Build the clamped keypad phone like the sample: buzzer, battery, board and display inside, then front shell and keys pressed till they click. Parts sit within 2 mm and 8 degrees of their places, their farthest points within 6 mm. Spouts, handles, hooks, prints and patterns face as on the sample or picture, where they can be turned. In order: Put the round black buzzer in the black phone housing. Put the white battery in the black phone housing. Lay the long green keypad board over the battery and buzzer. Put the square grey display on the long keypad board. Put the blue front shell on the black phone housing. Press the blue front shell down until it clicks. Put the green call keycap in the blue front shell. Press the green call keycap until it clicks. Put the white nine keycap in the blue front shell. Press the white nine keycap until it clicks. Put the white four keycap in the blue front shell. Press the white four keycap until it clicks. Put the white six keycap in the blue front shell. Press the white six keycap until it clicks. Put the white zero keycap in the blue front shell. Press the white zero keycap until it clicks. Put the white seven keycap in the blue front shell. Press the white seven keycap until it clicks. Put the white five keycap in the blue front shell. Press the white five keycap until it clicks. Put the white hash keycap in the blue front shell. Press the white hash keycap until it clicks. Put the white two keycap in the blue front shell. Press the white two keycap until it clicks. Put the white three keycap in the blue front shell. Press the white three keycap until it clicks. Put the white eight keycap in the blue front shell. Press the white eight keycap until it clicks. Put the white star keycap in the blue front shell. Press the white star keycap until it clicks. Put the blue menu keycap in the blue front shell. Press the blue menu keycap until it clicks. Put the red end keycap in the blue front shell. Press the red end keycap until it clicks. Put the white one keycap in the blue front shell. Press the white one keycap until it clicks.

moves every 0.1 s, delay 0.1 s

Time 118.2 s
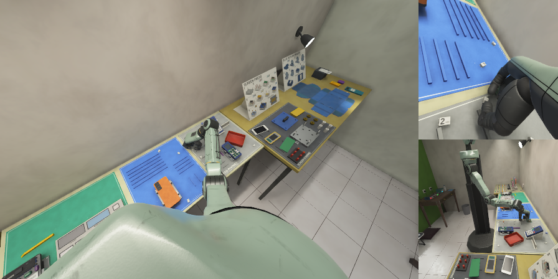C552 R470699387500600500401500516008t522537629i524575630m508553589r487548579e505646302 E540552

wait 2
Ri500499500
R500500500t500498500i499500500
R500501500t500501499i500498499m500500499r500500499
Rt500501500i500499500m499500500r500500501
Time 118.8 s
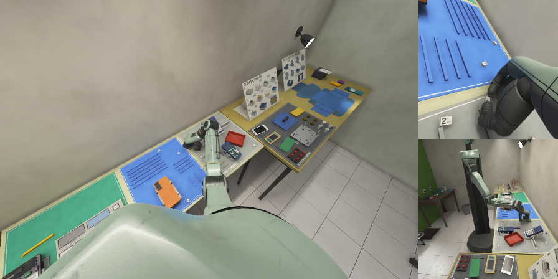C552 R470700387500600500401500516008t522536629i524575630m508553589r487548579e505646302 E540552

Rt501500500i500500501
Rt500502500i500498500m500500499r500500499
Rt500501500i500499500m500500501r499500500
Rt500504500i501496500r500500501
Rt500504500i501495500m500500501r500500501
hold
